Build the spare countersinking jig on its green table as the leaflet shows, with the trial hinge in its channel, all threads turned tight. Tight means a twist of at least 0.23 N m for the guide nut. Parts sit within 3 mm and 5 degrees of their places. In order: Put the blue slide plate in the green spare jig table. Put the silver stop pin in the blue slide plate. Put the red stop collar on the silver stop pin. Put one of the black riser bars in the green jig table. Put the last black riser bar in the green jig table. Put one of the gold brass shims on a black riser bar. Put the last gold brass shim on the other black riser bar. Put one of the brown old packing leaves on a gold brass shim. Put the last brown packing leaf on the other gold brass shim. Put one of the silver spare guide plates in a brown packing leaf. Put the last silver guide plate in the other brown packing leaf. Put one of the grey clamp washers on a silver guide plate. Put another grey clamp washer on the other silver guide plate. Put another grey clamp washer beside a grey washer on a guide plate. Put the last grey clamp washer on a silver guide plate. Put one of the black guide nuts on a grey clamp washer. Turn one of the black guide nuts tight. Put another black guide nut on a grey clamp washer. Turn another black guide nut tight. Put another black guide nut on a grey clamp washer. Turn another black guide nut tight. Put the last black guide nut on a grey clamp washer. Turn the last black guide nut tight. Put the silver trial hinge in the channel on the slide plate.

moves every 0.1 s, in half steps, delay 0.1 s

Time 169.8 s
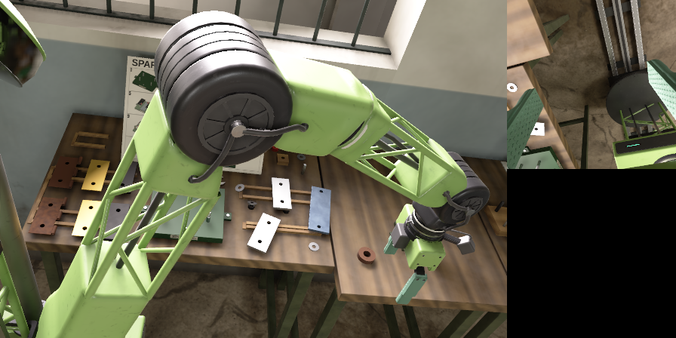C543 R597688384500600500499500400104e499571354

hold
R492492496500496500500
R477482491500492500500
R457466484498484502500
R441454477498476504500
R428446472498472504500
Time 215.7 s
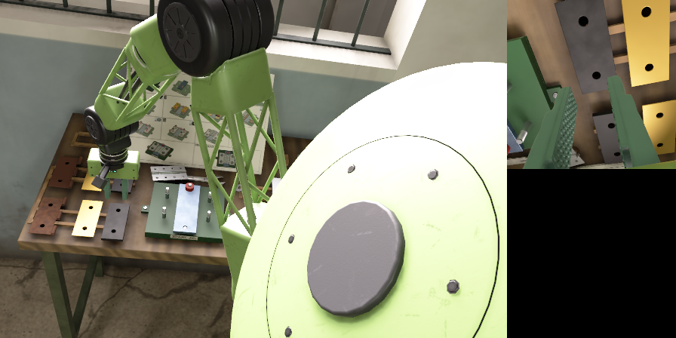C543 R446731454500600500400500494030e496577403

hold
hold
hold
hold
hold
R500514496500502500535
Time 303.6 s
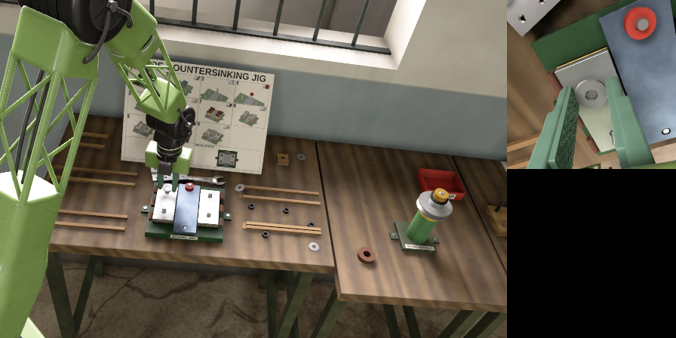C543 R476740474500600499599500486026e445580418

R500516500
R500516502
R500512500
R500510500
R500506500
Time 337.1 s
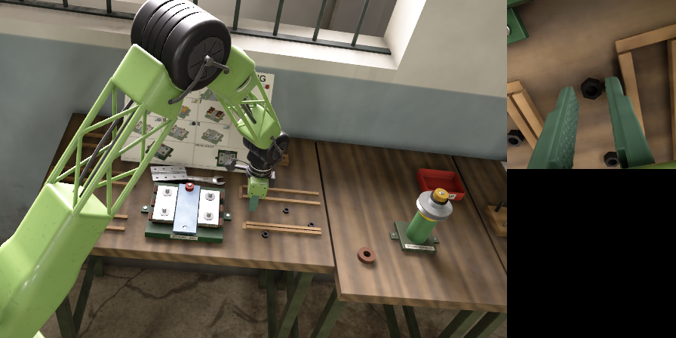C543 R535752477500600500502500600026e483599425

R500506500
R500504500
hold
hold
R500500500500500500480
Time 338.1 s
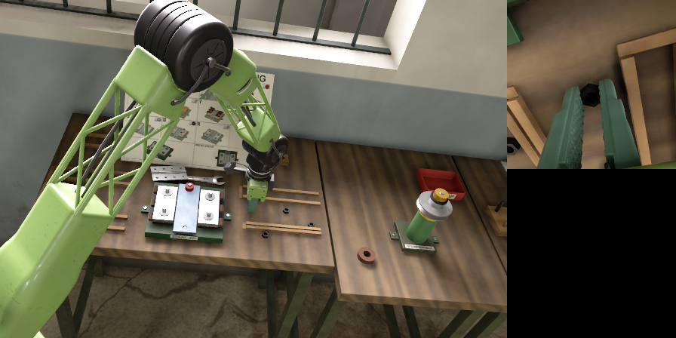C543 R535754477500600500502500600016e484600426

R500490500
R500470500
R500442500
R498418500
R478416499500496500500
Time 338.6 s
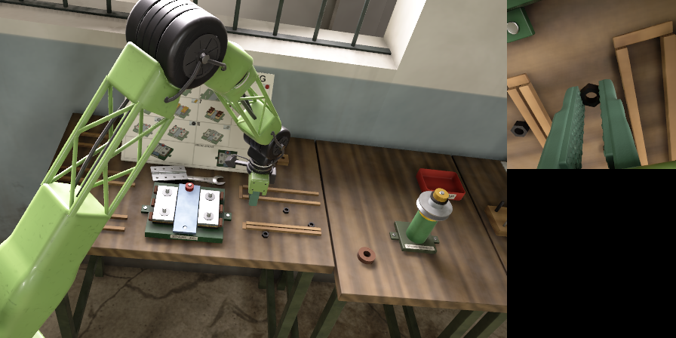C543 R535746477500600500502500600016e481597423

R442434497500486502500
R412462497500474500500
R398482496500462500500
R392496496500456500500
R389500494500454502500
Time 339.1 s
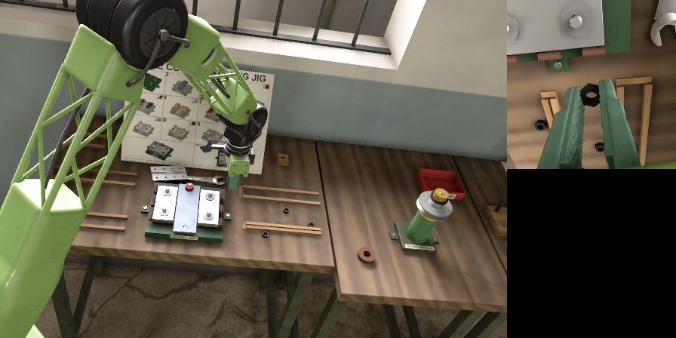C543 R515733476501600500480500598016e466586416

R388500496500454502500
R390500496500454500500
R394500496500454500500
R402500496500454500500
R420500497498460502500
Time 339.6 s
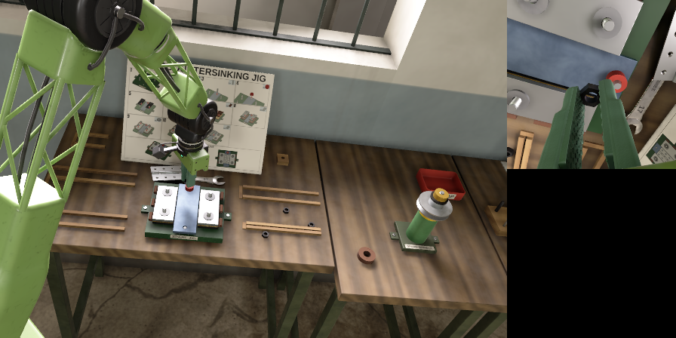C543 R484733474501600501437500578016e446578413

R444500497498470502500
R468500498500480502500
hold
hold
hold
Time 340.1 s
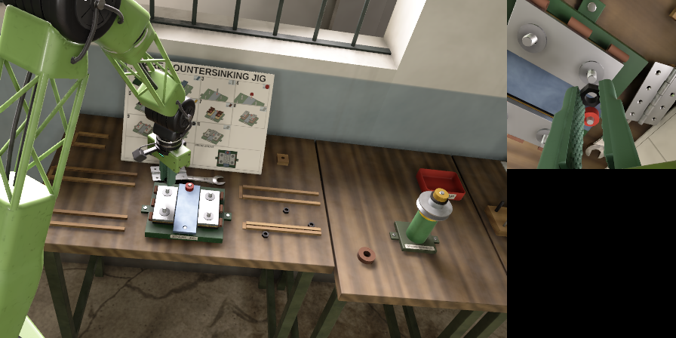C543 R476733474500600500426500567016e442577413

hold
R500514502
R498526502
R498530500
R498524498
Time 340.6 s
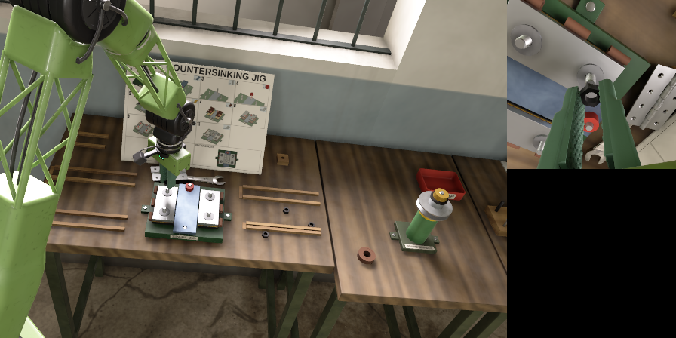C543 R475737474500600500426500567016e443578415

R500520500
R500514502
R500510500
R500510500
R500510500
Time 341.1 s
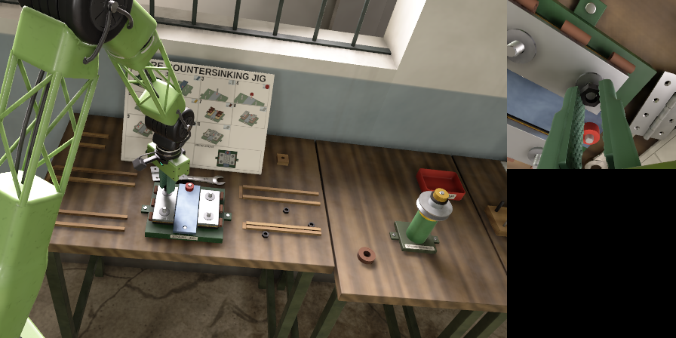C543 R475741474500600500426500567016e445580419

R500510500
hold
hold
R498506500500500500510
R498506500500500500509
hold
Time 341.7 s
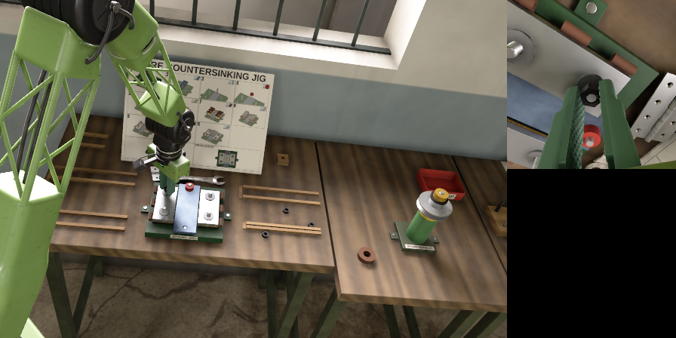C543 R475742474500600500426500567019e446581420

hold
R502498500500518500500
R502498500500550500500
R502496500500572500500
R500496500500580502500
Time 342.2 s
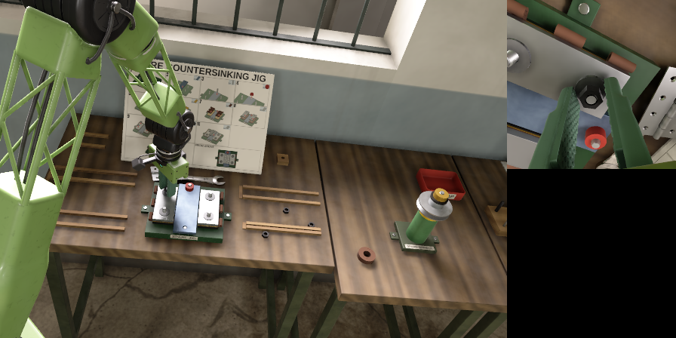C543 R476742474500600500438500578025e446581420

R500498500500582502500
R500498500500582500500
R500500500500578500500
R500500500500550500500
R500500500500520500500
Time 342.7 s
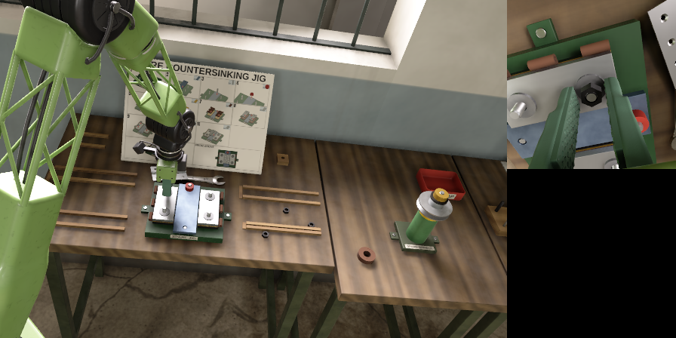C543 R476742474500600500508500600025e446581419

hold
R500500500
R500502500500498500475
R500500500
hold
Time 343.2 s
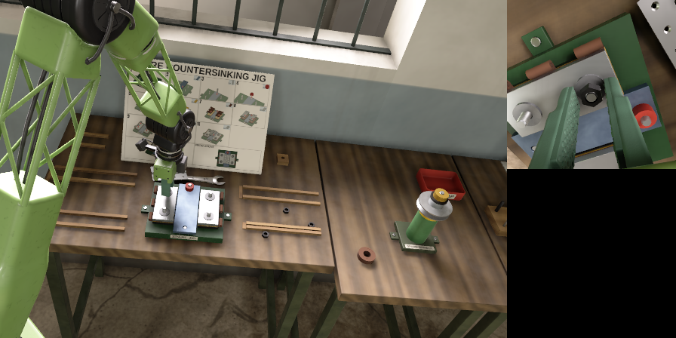C543 R476742474500600500516500599024e446581419

hold
hold
hold
R500500500500504500500
R500500500500532500500
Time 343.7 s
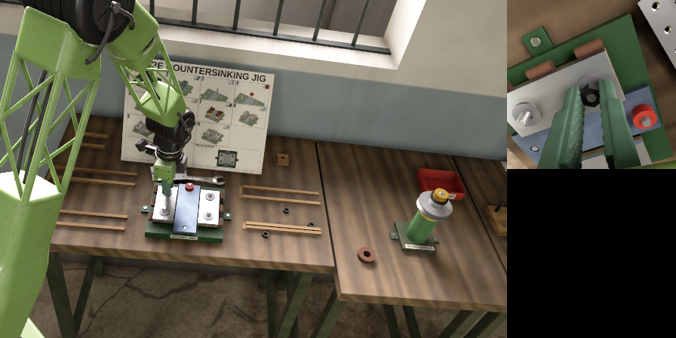C543 R476742474500600500516500599016e446581419

R500502500500562500500
R500502500500578500500
R500502500500582500500
R500502500500584500500
R500502500500584500500
